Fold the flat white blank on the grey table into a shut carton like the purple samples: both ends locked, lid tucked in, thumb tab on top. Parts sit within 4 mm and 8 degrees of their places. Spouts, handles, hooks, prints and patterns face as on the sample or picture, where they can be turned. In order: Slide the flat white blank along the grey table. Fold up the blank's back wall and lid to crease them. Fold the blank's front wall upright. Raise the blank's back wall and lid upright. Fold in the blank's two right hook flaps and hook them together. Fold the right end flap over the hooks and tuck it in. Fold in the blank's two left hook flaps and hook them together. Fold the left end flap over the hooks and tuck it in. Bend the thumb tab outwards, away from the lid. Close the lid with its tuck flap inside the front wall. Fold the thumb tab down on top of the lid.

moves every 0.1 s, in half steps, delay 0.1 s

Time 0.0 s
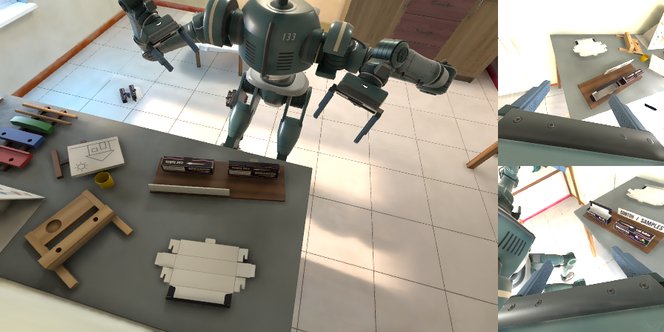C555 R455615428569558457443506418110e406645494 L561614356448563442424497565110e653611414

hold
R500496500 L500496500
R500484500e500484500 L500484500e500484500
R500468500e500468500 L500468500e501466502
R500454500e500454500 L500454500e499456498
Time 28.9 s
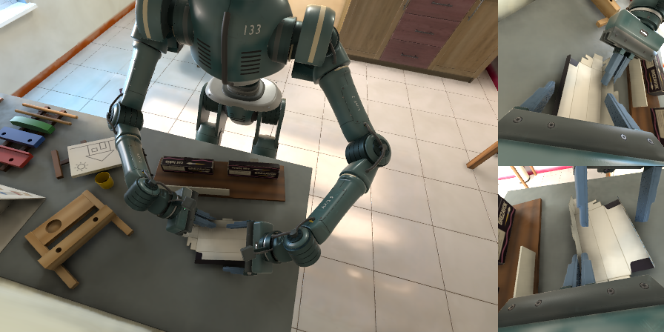C555 R485668312571571498497500400004e415638381 L495666296428568517502478598094e583620344

R500518500 L500512500487500500500
L500506500
L502502499497500500500
L500502497
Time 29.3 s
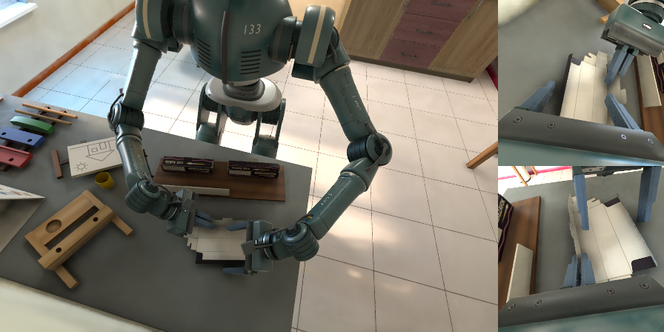C555 R485670312571570498498499400004e415638382 L495668295428568512502485599094e585620345

hold
L501502502500498500500
L502504512500496500500
L504506520500494500500
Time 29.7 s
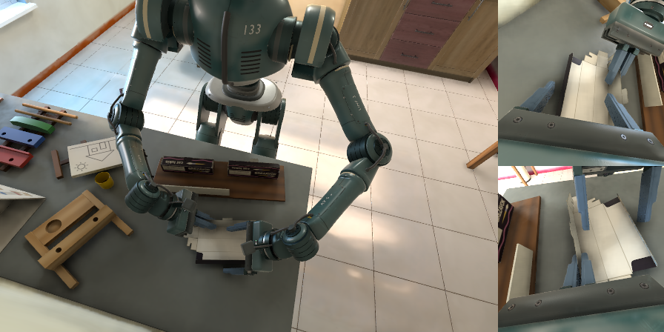C555 R485670312571570498498499400004e415638382 L496668296428569511502486599094e586620345

L501498517500494500500
L500488510503498500500
L501476504516500500500
L501468504530500502500
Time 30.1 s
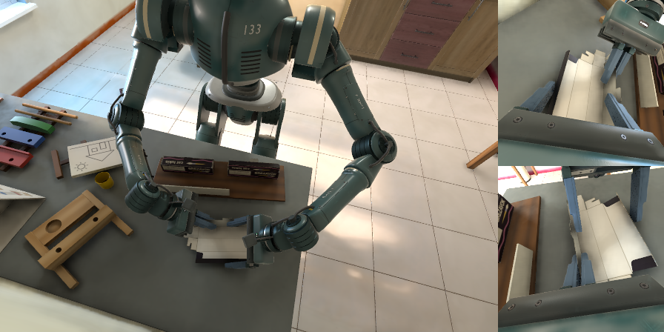C555 R485670312571570498498499400004e415638382 L496667299428569509499486599094e588620346

L498462504538500503500
L498462504540500501500
L498462504538500500500
L501468507537500501500
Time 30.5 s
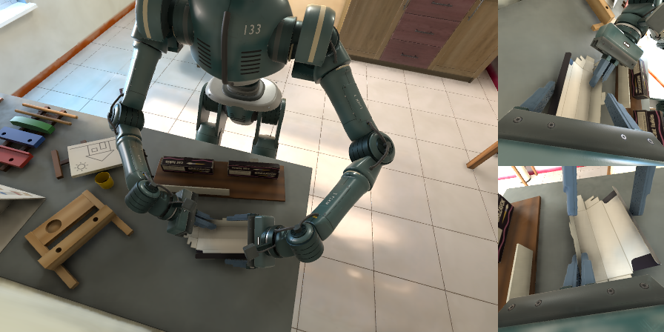C555 R485670312571570498498499400004e415638382 L496660300428564525499462593094e584618343

L503496513524502501500
L504524517
L508538522
L515536524497500500500
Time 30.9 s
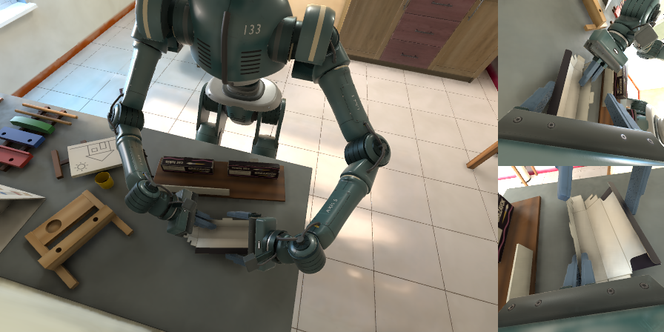C555 R485670312571570498498499400004e415638382 L496659303428559537499447585094e582619343

L523532528484498500500e547502526
L528528534470498498500
R501512502501500502500 L529524533463500499500
L523522528462500500500
